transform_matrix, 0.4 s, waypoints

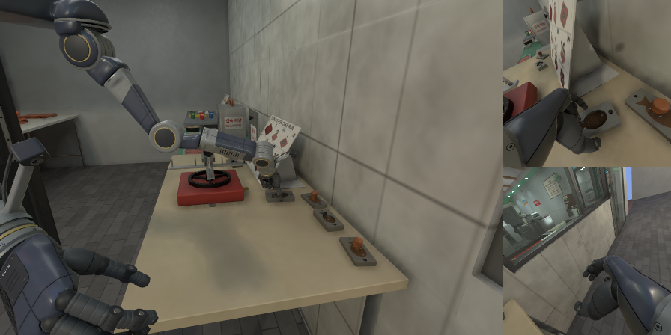R 619 -66 200, 46 67 -58, 82 -57 -1, 51, tips 15 14 124, 24 79 125, 6 80 125, -10 41 66, -21 39 60. L 466 634 27, 25 18 -95, 59 -81 0, 41, tips 15 -8 124, 15 -85 125, 7 -44 74, -10 -40 66, -22 -39 59. Base. Camera 850 -192 443, -50 81 -33, 85 53 0
right matrix: 0.334 0.822 0.461 0.619 0.469 -0.569 0.675 -0.066 0.817 -0.009 -0.576 0.200; gripper: 0.051; thumb: 0.015 0.014 0.124; index: 0.024 0.079 0.125; middle: 0.006 0.080 0.125; ring: -0.010 0.041 0.066; little: -0.021 0.039 0.060
left matrix: 0.772 0.585 0.249 0.466 0.556 -0.811 0.181 0.634 0.308 -0.001 -0.951 0.027; gripper: 0.041; thumb: 0.015 -0.008 0.124; index: 0.015 -0.085 0.125; middle: 0.007 -0.044 0.074; ring: -0.010 -0.040 0.066; little: -0.022 -0.039 0.059
base: 0.000 0.000 0.000

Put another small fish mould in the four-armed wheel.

right matrix: 0.333 0.822 0.461 0.618 0.469 -0.569 0.675 -0.066 0.818 -0.009 -0.575 0.200; gripper: 0.050; thumb: 0.015 0.013 0.125; middle: 0.006 0.079 0.125
left matrix: 0.772 0.584 0.251 0.469 0.556 -0.812 0.181 0.636 0.310 0.000 -0.951 0.018; gripper: 0.019; thumb: 0.015 -0.019 0.124; index: 0.016 -0.072 0.125; middle: 0.007 -0.044 0.072; ring: -0.010 -0.040 0.064; little: -0.022 -0.039 0.057
base: 0.000 0.000 -0.001
